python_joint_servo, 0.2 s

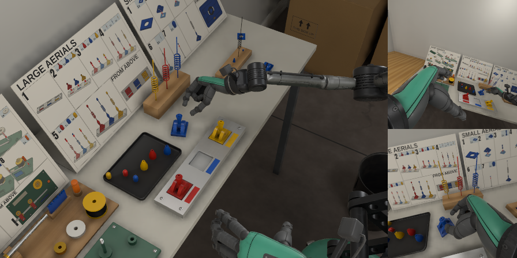R joints 22 34 -16 99 14 -51 88, 630 -265 83, 52 49 -70, 68 -73 0, 15, tips 15 25 124, 15 67 125, 6 44 74, -10 40 66, -21 40 60. L joints 9 40 37 137 85 -79 49, 408 246 371, 21 -80 -57, -98 -14 -17, 96, tips 15 12 123, 21 -106 124, 4 -106 125, -13 -107 122, -28 -104 102. Torso joints 236. Base. Camera 423 661 1081, 14 -64 -76, -98 -20 0
right.servo_j([0.382, 0.599, -0.276, 1.736, 0.241, -0.898, 1.528])
right.gripper.move(0.015)
right.move_thumb(0.015, 0.025, 0.124)
right.move_index(0.015, 0.067, 0.125)
right.move_middle(0.006, 0.044, 0.074)
right.move_ring(-0.010, 0.040, 0.066)
right.move_little(-0.021, 0.040, 0.060)
left.servo_j([0.164, 0.705, 0.651, 2.391, 1.480, -1.387, 0.857])
left.gripper.move(0.096)
left.move_thumb(0.015, 0.012, 0.123)
left.move_index(0.021, -0.106, 0.124)
left.move_middle(0.004, -0.106, 0.125)
left.move_ring(-0.013, -0.107, 0.122)
left.move_little(-0.028, -0.104, 0.102)
torso.move(0.236)
base.move(0.000, 0.000, 0.000)

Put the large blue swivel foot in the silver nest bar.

right.servo_j([0.401, 0.556, -0.292, 1.698, 0.186, -0.896, 1.549])
right.move_index(0.015, 0.068, 0.125)
right.move_middle(0.006, 0.043, 0.074)
right.move_ring(-0.010, 0.041, 0.065)
left.servo_j([0.164, 0.705, 0.651, 2.389, 1.480, -1.387, 0.856])
